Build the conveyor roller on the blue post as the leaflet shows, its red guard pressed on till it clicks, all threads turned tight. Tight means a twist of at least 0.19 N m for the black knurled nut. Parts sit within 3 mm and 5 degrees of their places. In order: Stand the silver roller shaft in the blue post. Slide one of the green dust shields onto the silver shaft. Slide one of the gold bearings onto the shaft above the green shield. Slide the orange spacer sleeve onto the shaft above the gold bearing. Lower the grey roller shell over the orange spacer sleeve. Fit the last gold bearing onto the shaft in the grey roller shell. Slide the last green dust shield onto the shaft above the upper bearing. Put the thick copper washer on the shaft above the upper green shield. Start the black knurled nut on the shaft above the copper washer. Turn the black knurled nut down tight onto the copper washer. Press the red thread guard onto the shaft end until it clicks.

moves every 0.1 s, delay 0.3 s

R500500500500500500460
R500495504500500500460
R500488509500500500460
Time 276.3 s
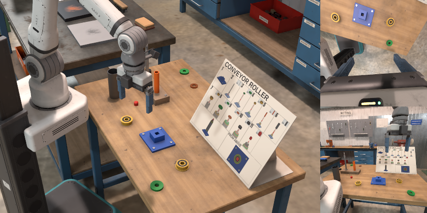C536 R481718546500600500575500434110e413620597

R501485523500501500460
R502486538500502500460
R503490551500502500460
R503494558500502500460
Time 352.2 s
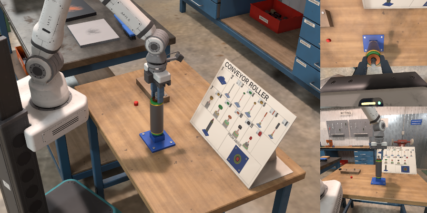C536 R498739584500600500551500414034e427623603

hold
hold
R500495501
R500485501
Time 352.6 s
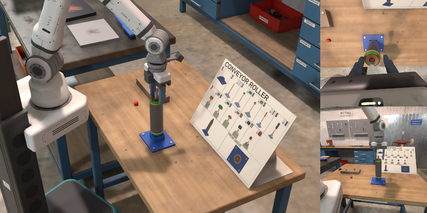C536 R498739584500600500551500414053e427624603

R500475501
R500470503500499500500
R499476515500497500500
R498488531500495500500
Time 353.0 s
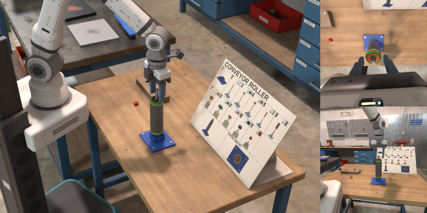C536 R498733585500600500551500414053e424622604

R496500546500493500500
R495509555500490500500
R494515560500488500500
R494519561501486501500
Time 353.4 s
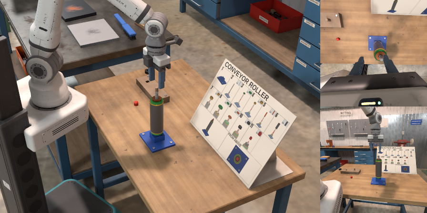C536 R497727597500600499557499418053e419620608

R495521560501485501500
R495522559501484500500
R494523560501484500500
R494524559501483500500
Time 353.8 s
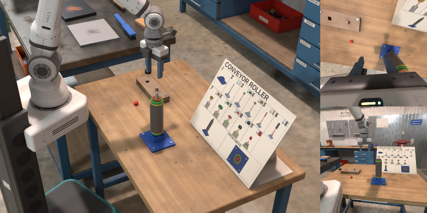C536 R495735623499600499572500431053e421621615

R495525559501483500500
R495525559501483500500
R495526559501482500500
R495527558501483500500
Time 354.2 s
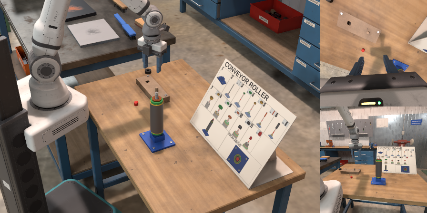C536 R492745649500600499587500451053e428624625

R496527558501484500500
R495528557501484500500
R495529557501485500500
R495530557501486500500
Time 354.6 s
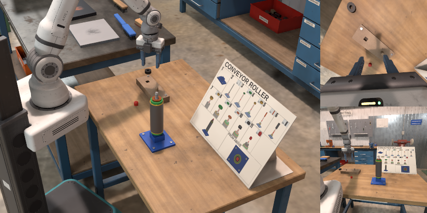C536 R490756674499600499597500474053e436631639

R495529554501488500500
R496529550501490500500
R497525540501492500500
R498520527500495500500
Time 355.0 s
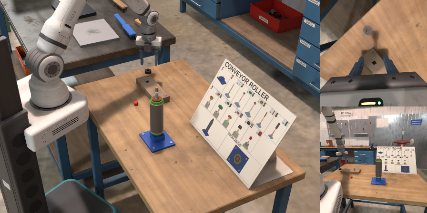C536 R487769698499600499600501495053e441641656

R499513515
R500506506501499499500
R500501501
hold
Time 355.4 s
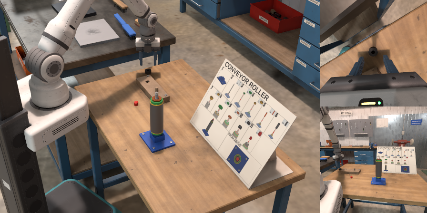C536 R486777711499600499600501503053e444650666

hold
R500506500500500500496
R499513500
R499518500
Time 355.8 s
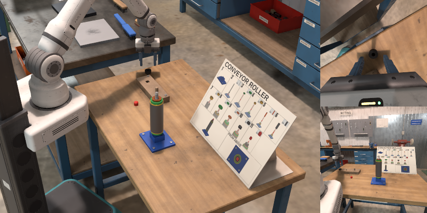C536 R486778711500600500600500503053e444650666

R499519500
R500516500
R500511501
R500505500
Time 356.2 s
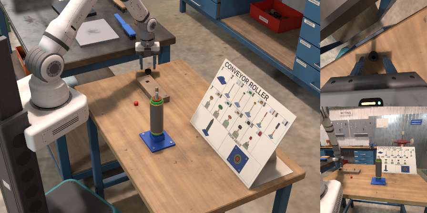C536 R486785711500600500600500503049e446654669

hold
hold
hold
R500500500500500501460
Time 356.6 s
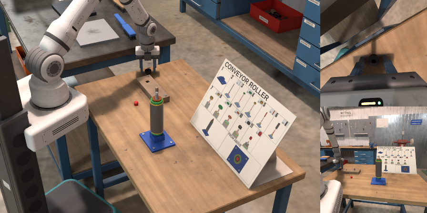C536 R486788712500600500600500503049e447656670

R500500500500500501460
R500500500500500500460
R499500500500500499460
R499500499500500500467
hold
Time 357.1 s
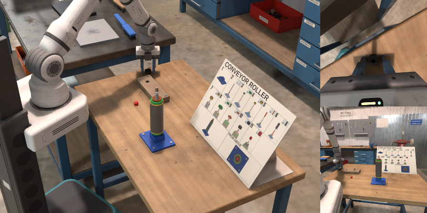C536 R486788712500600500600500503033e447656670

R501498500
R500490498
R500480494500499500500
R501470480500497500500
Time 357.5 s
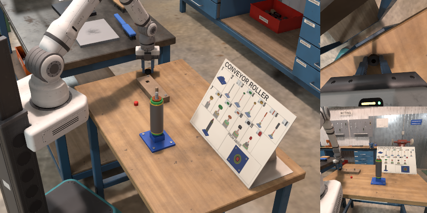C536 R486788711499600500600501503031e447656670

R503465467500495500500
R504465455500493500500
R504466449500492500500
R504468446499491500500
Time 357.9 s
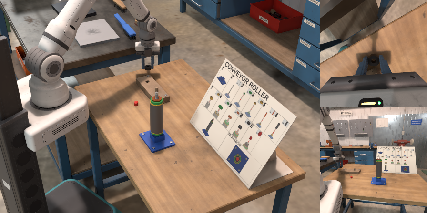C536 R486776703500600500600500508031e444646661

R504470445499490500500
R504472444500489500500
R503473443500488500500
R504474443499488500500
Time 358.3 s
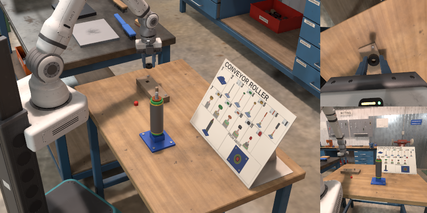C536 R488762681500600500598500521031e438634645

R504475443499488500500
R504476442499488500500
R505476442499488500500
R505476442499488500500
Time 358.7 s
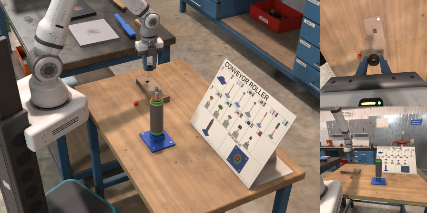C536 R490751656500600501592500538031e431626629

R505477441499488500500
R505478441500489500500
R505479441500489500500
R505480440499490500500
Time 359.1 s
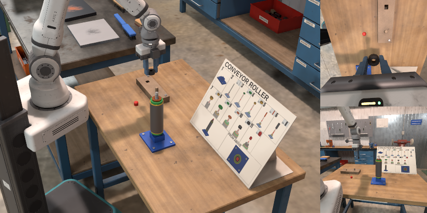C536 R492741631500600500584500554031e423622617

R505480440499491500500
R505483444499492500500
R505487449499494500500
R504493461499496501500
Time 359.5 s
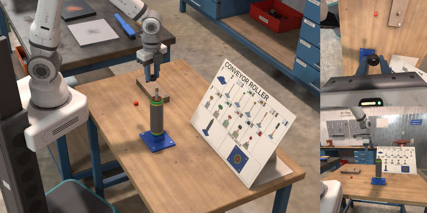C536 R494731602500600501574499567031e418620610

R503498474
R502500488499499500500
R501500496
hold
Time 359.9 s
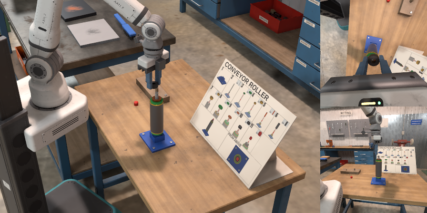C536 R495728588499600500571500571031e419621606

R500500500
R501500500
R504502496
R507505492
R505507493
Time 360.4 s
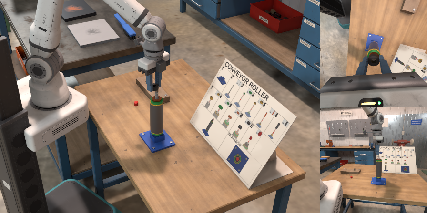C536 R495729587500600500570501571031e419621605

R502508498
R500509500
R500511500
R500510500
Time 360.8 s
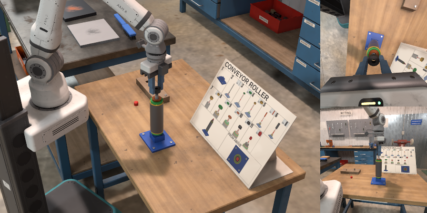C536 R497731584499600500570501571031e423622604

R500507501
R500503500
R500501500
hold
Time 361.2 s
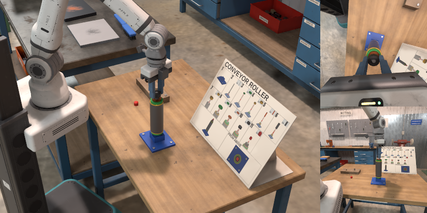C536 R497735585499600500570501571031e425623604

hold
R500501500500521500500
R500501500500543500500
R500501500500552500500
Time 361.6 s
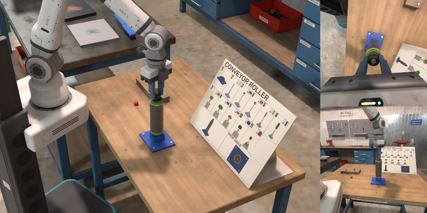C536 R497736585500600500573500568031e425623604

R500501500500553500500
R500501500500553500500
R500501500500553500500
R499501500499553500500
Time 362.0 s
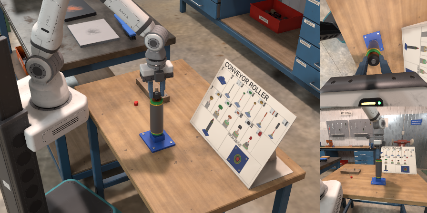C536 R497736585500600500600500499031e425623603

R499501500499553500500
R499501500500553500500
R500501500500553501500
R500501500500553501500
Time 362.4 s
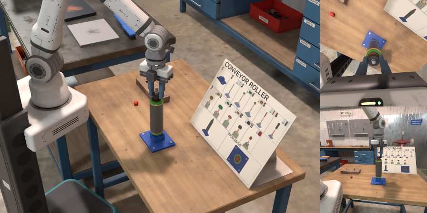C536 R497736585500600500577500436031e425623604

R499501500500553501500
R499501500500553500500
R499501500500553500500
R500501500500553501500
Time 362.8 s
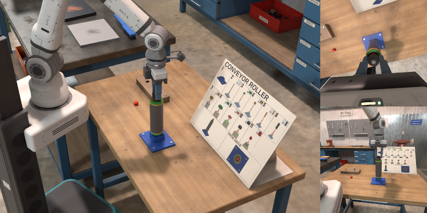C536 R497736585500600500508500400031e425623603

R500501500500553501500
R499501500500553501500
R499501500500553500500
R499501500500552501500
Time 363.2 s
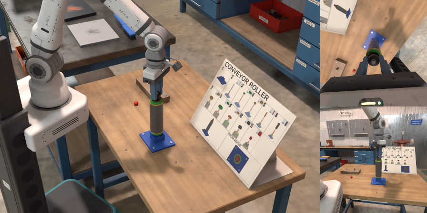C536 R498736584500600500435500424031e425623603

R499501501500552501500
R499501501500553501500
R499501501500553501500
R500501500500552501500
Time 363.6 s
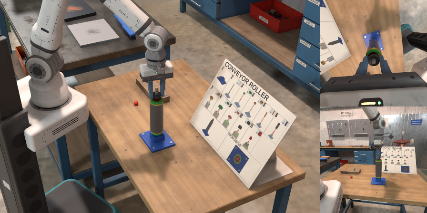C536 R497736584501600500400501492031e425623603

R500501500500552501500
R499501500500552501500
R499501501500552501500
R500501501500553500500
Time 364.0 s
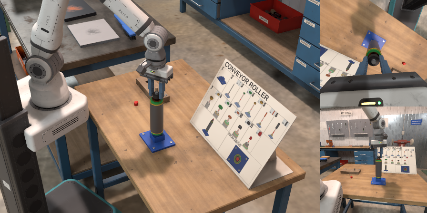C536 R497736584500600500424500565031e425623603

R500501501500549500500
R500501500500530500500
R500500500500511500500
hold
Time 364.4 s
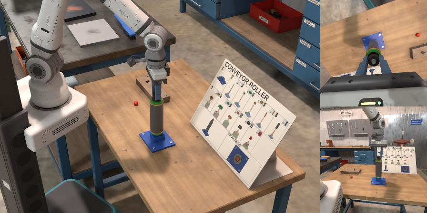C536 R497736585500600500491500600031e425623604

hold
R500501500500500501510
R500501500500500501508
hold
hold
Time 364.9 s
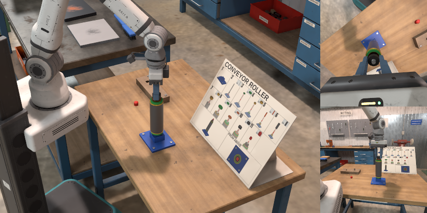C536 R497736584500600500501500600031e425623603

R500499500500496500500
R500499500501477500500
R500500500501456500500
R500500500500447499500
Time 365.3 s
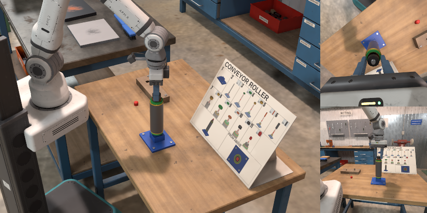C536 R497736585499600500500500600039e425623603

R500500500500445499500
R500499500500445500500
R500500500500445500500
R501500500500445500500
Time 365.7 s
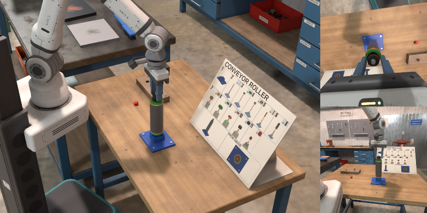C536 R497736585500600500432500573039e425623603

R500500500500445500500
R500500500501445500500
R500500500501445500500
R500500500500445500500
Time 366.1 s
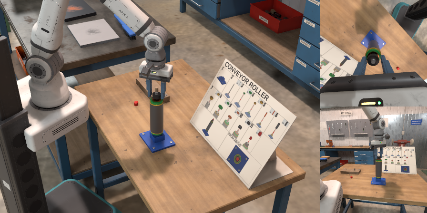C536 R497736585500600500401500510039e425623603

R500500500500445500500
R500500500500446500500
R500500500500446500500
R500499500500445500500
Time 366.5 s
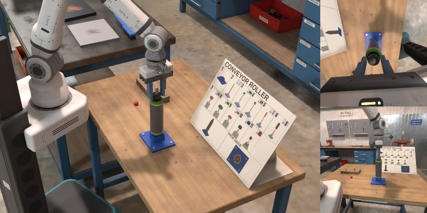C536 R497736585500600500425500433039e425623603

R500499500500445500500
R500500500500445500500
R500500500500445500500
R500500500500445500500
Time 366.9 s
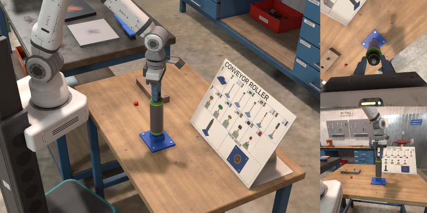C536 R497736585500600500498500400039e425623603

R500500500500445500500
R500500500500445500500
R500500500500445500500
R500500500501445500500
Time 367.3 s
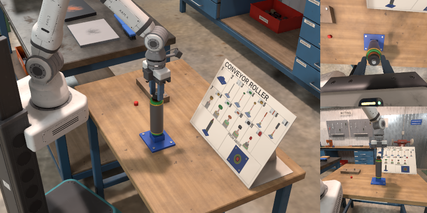C536 R497736585500600500572500431039e425623603

R500500500501445500500
R500500500500445500500
R500500500500445500500
R500499500500445500500
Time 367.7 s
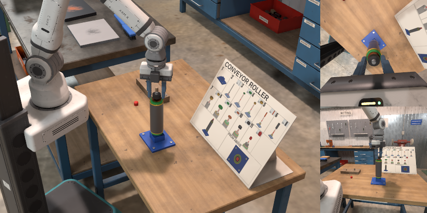C536 R497736585500600500600500507039e425623603

R500499500500449500500
R500500500500468500500
hold
R500500500
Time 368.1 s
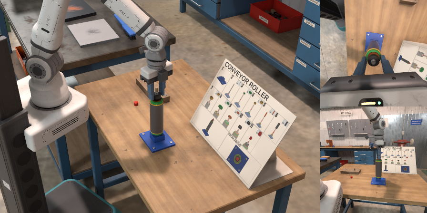C536 R497736584499600500563501578039e425623603

hold
R499500500501500500461
R500500500
hold
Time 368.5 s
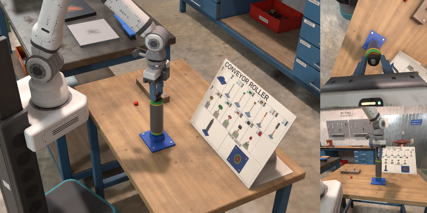C536 R497736585499600500548501588039e425623603

hold
R500500500500504499500
R500500500499523499500
R500500500499544500500
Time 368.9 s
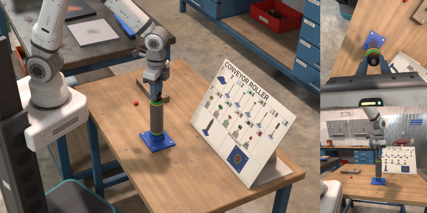C536 R497736585499600500548500588031e425623603

R500500500500553500500
R500500500500554500500
R500500500500555501500
R500500500500555501500
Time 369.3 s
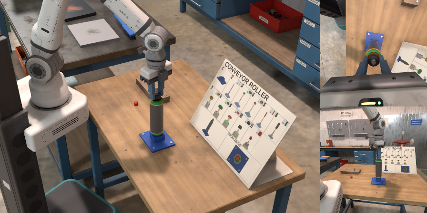C536 R497736585500600500586500551031e425623603

R499500500499555501500
R499500500499555501500
R499500500500555501500
R500500500500555500500
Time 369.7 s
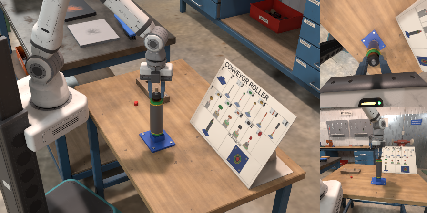C536 R497736585500600500596500471031e425623603

R499500500500555500500
R499500500500555501500
R500500500500555501500
R500500500500555500500
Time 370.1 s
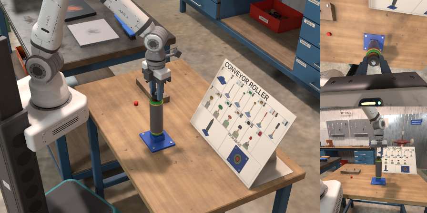C536 R497736585501600500544500410031e425623603

R500500500500555500500
R500500500500555500500
R500500500500555500500
R499500500500555500500
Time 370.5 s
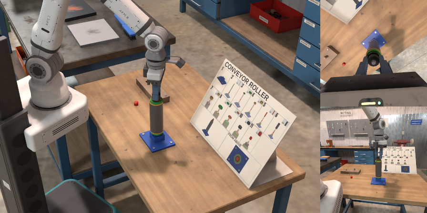C536 R497737585500600500463500407031e425623603

R499500500500555500500
R500500500500555501500
R500500500500555501500
R499500500500555501500
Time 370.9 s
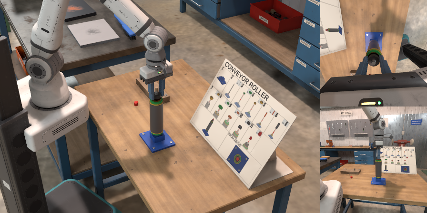C536 R497737585501600500407501464031e425623603

R499500500500555501500
R500500501500555501500
R500500501500555501500
R500500501500555501500
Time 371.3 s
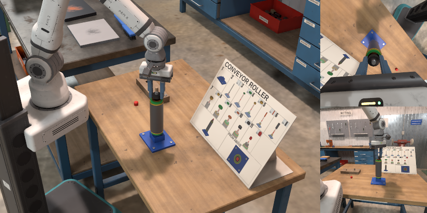C536 R497737584500600500415500553031e425623603

R500500500500555500500
R500500500500552500500
R500499500500533500500
hold
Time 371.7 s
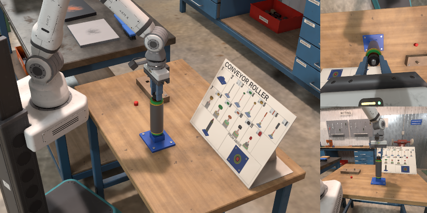C536 R497737584500600500472500596031e425623603

hold
hold
hold
hold
